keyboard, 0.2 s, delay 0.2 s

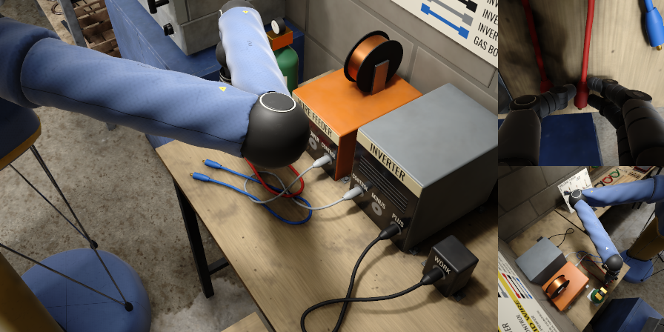R -105 978 1010, -9 99 9, -92 -4 -40, 15, tips 0 -19 176, 15 18 178, -15 21 178. Base. Camera 1011, -4 75 66, 100 6 0

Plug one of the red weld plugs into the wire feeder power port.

> a3 r35 s1 i1 e5 x15 index 0 -1 0
